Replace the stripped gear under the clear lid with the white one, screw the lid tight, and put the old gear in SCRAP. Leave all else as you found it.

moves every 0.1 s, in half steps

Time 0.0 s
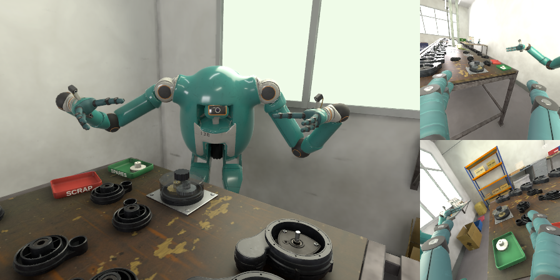C516 R413533451583507444447542426126t500425646i512574647m488574647e378561549 L572539460408506461460493592126t500575645i512426647m488426647e613588534

hold
R500494500 L500494500
R500478502498500500500e507492493 L500480500498500500500e506480504
R500460502e511480491 L500462502e505460506
R500446502e511466491 L500448502498500500500e505448506
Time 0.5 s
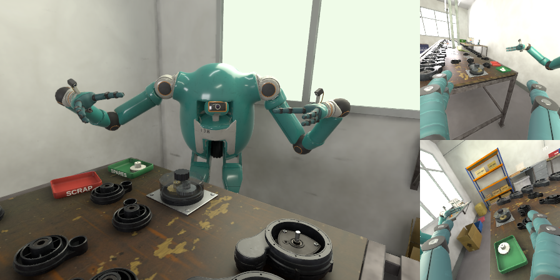C516 R413527451583506444447541426126t500425646i512574647m488574647e379559548 L572535460408506461460494592126t500575645i512426647m488426647e614583534

R500442502498500500500e507458491 L500440500e510444501
R500446502e506456495 L500446500498500500500e506446503
R500452500e506456497 L500454502e501450506
R500458500e508458499 L500460502e497452510
R500460502e510458501 L500460500e497452510
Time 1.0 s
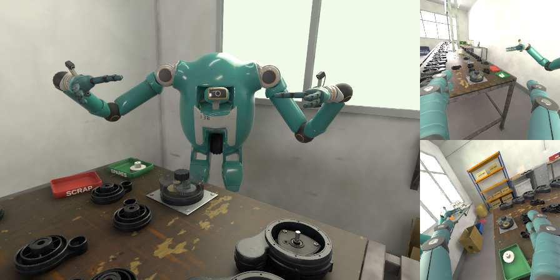C516 R413512452583505444447540425126t500425646i512574647m488574647e381548546 L572519460408505461461496592126t500575645i512426647m488426647e616569535

R500462502e510456503 L500460500e499450510
R498464500e508454503 L500462500e503448512
R498476498502500500500e510458505 L500474500502500500500e502452518
R498496496504500500500e512468505 L500494498504500498500e500462520
R501512494506500501500 L500508496504500498500e503480514
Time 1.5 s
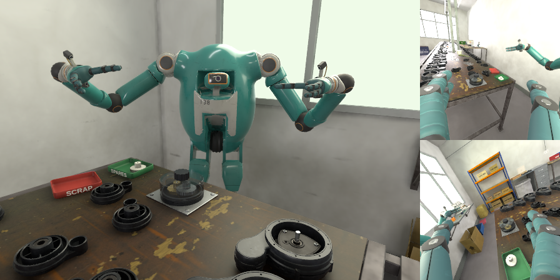C516 R413505452583506445447541425126t500425646i512574647m488574647e384537547 L572512460408506461461494592126t500575645i512426647m488426647e616557539

R500514496
L500504498502498500500
hold
hold
E500535
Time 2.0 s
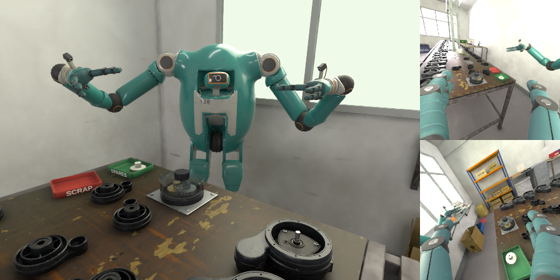C516 R413507451583507445447542426126t500425646i512574647m488574647e384536547 L572514460408506460460493591126t500575645i512426647m488426647e616556540

hold
hold
hold
hold
hold
